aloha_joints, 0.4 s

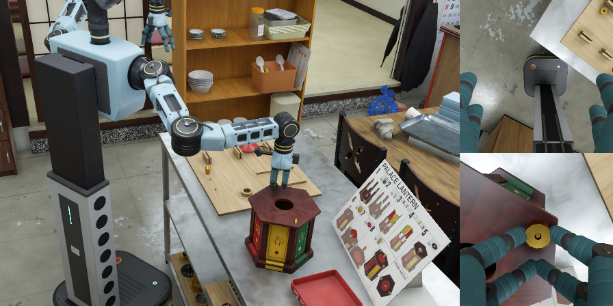R joints 117 130 -108 91 -107 93 122, 169 -668 210, 1 0 -100, 93 38 1, 18, tips 18 -15 130, 19 19 131, -19 5 126, -19 -5 126. L joints 118 32 -95 96 -65 97 -25, 441 92 442, 0 0 -100, 0 -100 0, 112, tips 19 66 131, 19 -66 131, -19 -66 131, -19 66 131. Torso joints 809. Base. Camera -1047 -1258 1126, 72 47 -52, 57 -82 5
[2.066, 0.551, -1.658, 1.679, -1.132, 1.698, -0.433, 1.00, 0.019, 0.066, 0.131, 0.019, -0.066, 0.131, -0.019, -0.066, 0.131, -0.019, 0.066, 0.131, 2.038, 2.266, -1.879, 1.596, -1.859, 1.626, 2.123, 0.16, 0.018, -0.015, 0.130, 0.019, 0.019, 0.131, -0.019, 0.005, 0.126, -0.019, -0.005, 0.126, 0.809, 0.000, 0.000, 0.000]

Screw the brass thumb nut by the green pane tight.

[2.065, 0.550, -1.658, 1.677, -1.133, 1.698, -0.434, 1.00, 0.019, 0.066, 0.131, 0.019, -0.066, 0.131, -0.019, -0.066, 0.131, -0.019, 0.066, 0.131, 2.038, 2.264, -1.879, 1.595, -1.860, 1.628, 2.130, 0.25, 0.018, -0.023, 0.130, 0.019, 0.025, 0.131, -0.019, 0.014, 0.128, -0.019, -0.014, 0.128, 0.809, 0.000, 0.000, 0.000]
